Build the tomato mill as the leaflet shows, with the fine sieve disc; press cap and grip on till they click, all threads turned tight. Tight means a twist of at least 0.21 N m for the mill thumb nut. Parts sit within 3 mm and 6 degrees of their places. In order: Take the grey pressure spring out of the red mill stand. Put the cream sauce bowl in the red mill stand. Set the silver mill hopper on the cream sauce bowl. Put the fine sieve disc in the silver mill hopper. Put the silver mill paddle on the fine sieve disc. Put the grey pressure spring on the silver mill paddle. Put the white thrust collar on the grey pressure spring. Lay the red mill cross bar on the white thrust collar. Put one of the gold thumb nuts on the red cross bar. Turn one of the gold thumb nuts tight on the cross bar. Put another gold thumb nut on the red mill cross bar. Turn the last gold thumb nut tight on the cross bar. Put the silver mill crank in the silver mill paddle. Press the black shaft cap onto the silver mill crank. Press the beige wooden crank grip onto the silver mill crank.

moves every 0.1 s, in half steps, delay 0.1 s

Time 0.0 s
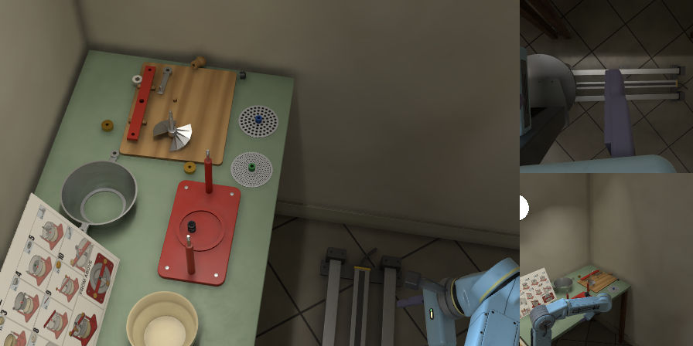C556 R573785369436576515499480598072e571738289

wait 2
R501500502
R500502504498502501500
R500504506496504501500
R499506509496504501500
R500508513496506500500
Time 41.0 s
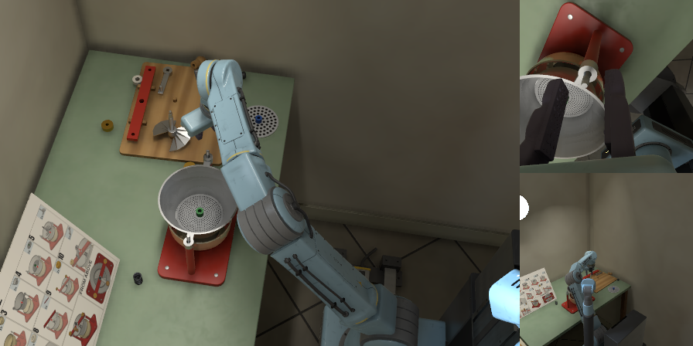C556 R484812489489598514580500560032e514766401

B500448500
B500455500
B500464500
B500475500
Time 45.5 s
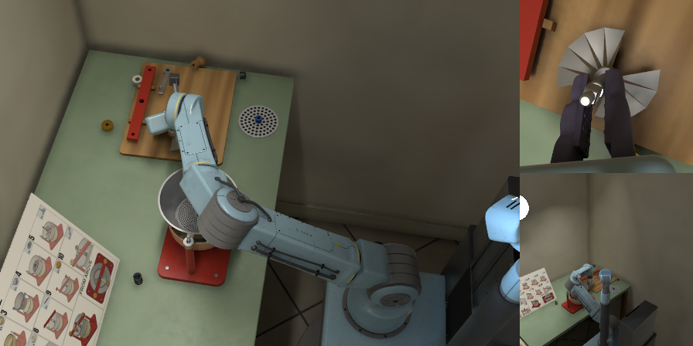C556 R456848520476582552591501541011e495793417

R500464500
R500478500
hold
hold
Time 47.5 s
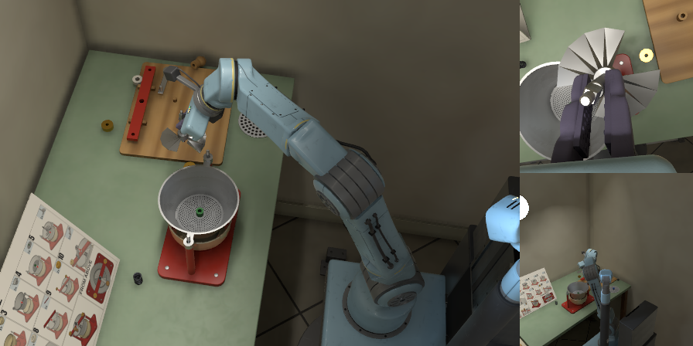C556 R468795475443581508515501599011e549745409

R522562421500452500500
R522574428500456500500
R522580432499458498500
R515574449499466498500
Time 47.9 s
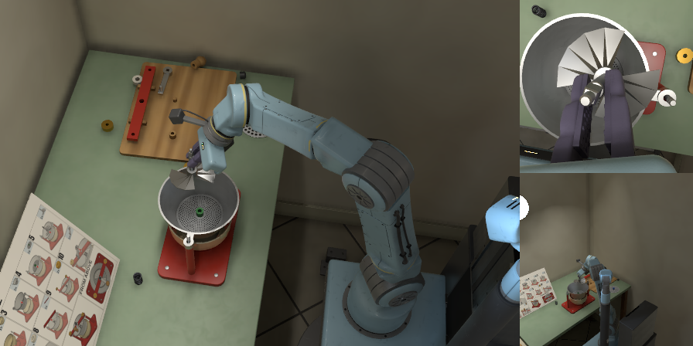C556 R473807458443582488479500598011e559742411

R509566467497478499500
R506554483498488501500
R503538497500496500500
R503518501
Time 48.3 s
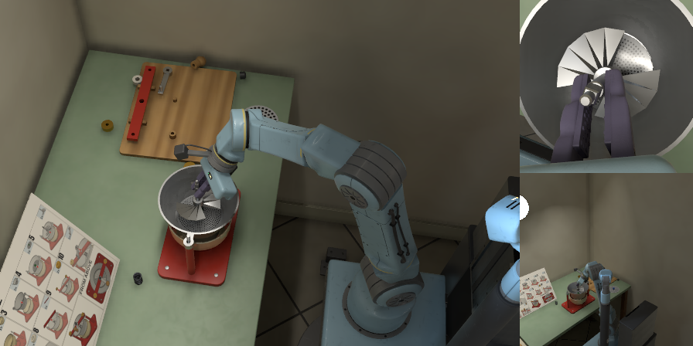C556 R475822450447581477462501592011e555743411

R500506500
hold
hold
R502500499
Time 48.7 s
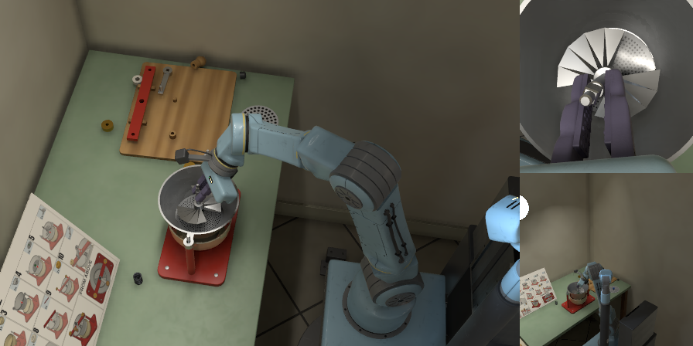C556 R476824450447582477462501592011e553743411

R504502499
R502506499
R500510500
R500514500e487504494
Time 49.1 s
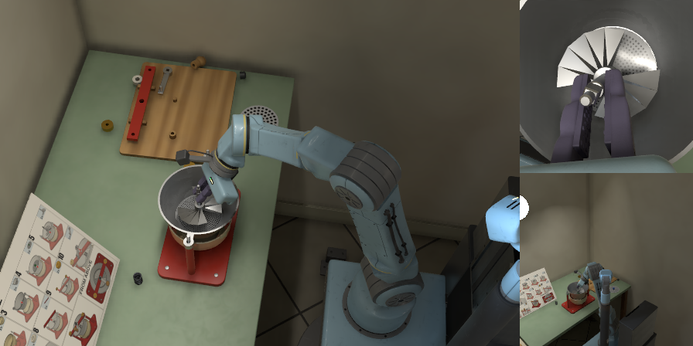C556 R476825450447582477462501592011e553743411

R500514500
R500514500
R500512500
hold
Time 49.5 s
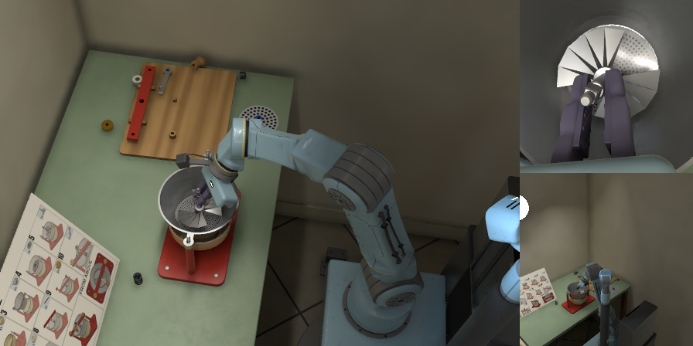C556 R476829450447582477462501592011e551744411

hold
hold
R500502500500500500515
hold
hold
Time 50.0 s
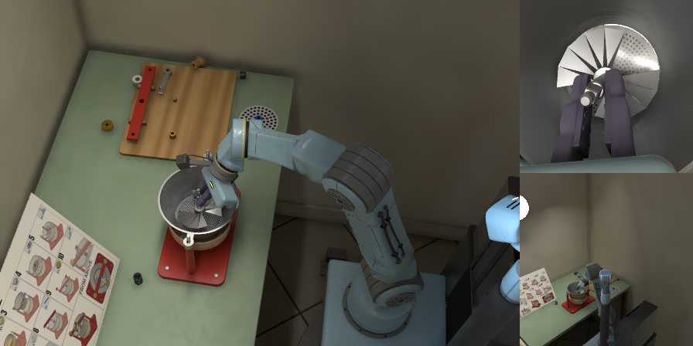C556 R476829450447582477462501592011e550744411

hold
hold
hold
R501488502
R498466505
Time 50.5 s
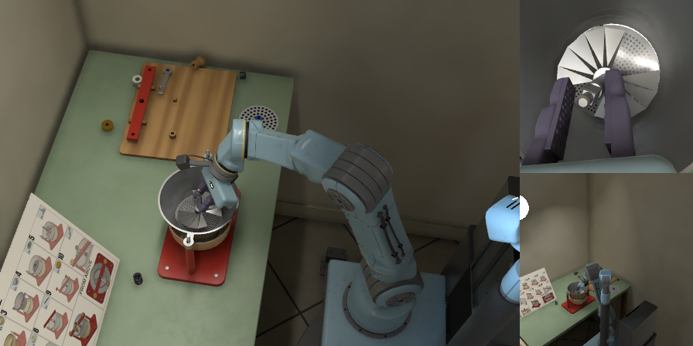C556 R476829450447582477462501592026e550744411

R491442505500504500500
R482428503500508500500
R460438496500520500506
R429472492502534499500
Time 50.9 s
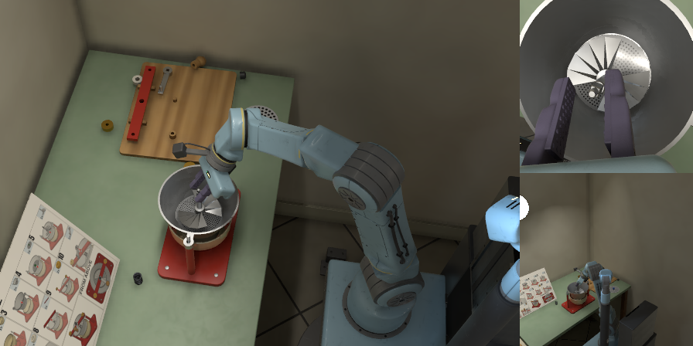C556 R474818450446582479465501593026e555742410

R411496480502544499508
R415502461500548500500
R429506445501550502503e455528414
R438518436501550502500
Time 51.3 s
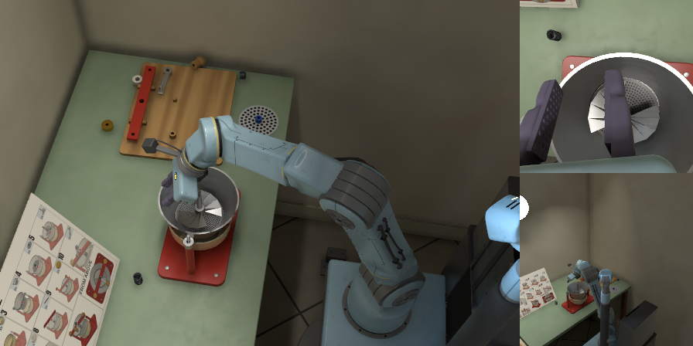C556 R457814446444582496494501600037e547746401

R450540435501548502500
R469564445501546502500
R486582452503542501500
R497594456502538499500
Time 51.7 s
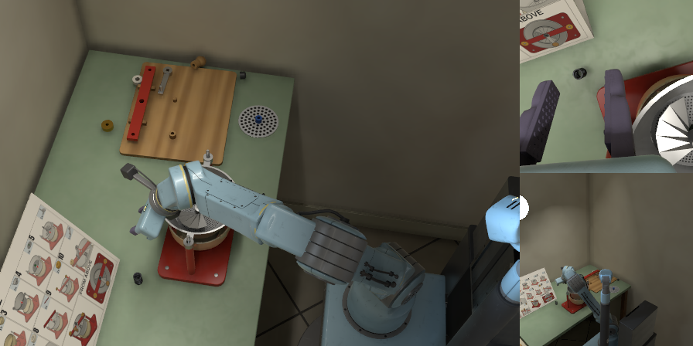C556 R447823433445582516530501595040e537756378

R501596463500536500503
R502596465500536500500
R504582471501526502500
R502564482501514502500
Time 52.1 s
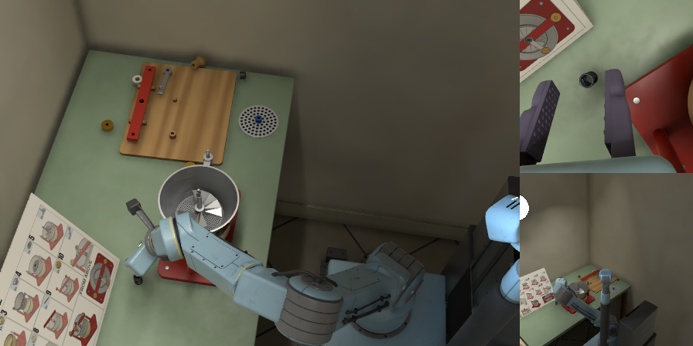C556 R446843424453582531556501583040e529773358

R502538495500506500500
R499516498
hold
hold
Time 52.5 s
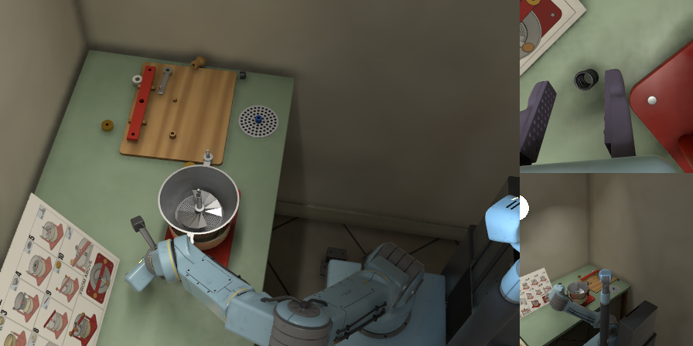C556 R447853421454582535562501579043e526779354

hold
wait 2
R493514494500500500494
R489528487500500500491
R486536486
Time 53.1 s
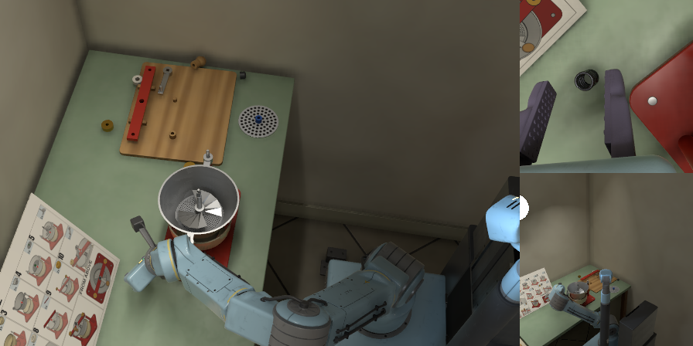C556 R446854421454582534561501579043e526780354

R490536489
R493534494
R499526496500500500491
R499514498
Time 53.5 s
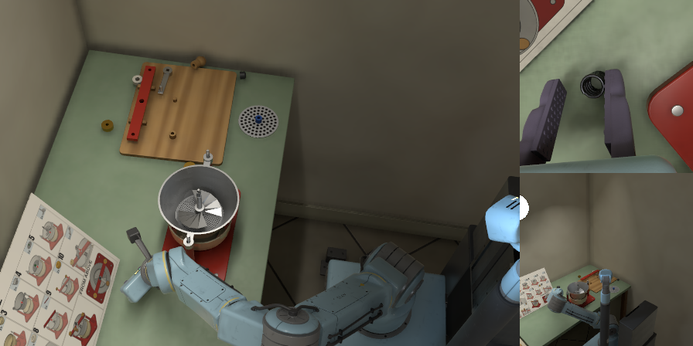C556 R444862418454582535561501579034e523784352

hold
R499500498
R499500498500500500475
hold
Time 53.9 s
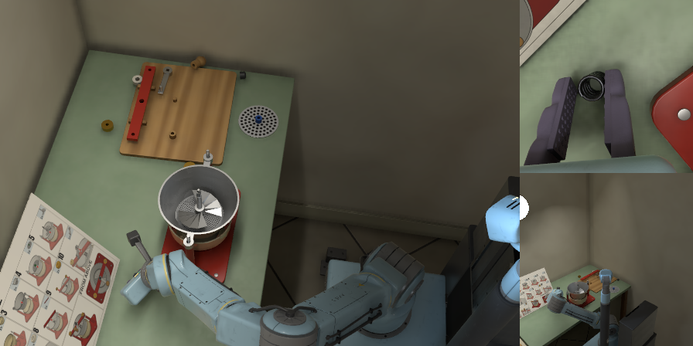C556 R444863418454582535561501579025e522785352

hold
hold
R500496500
R500482500
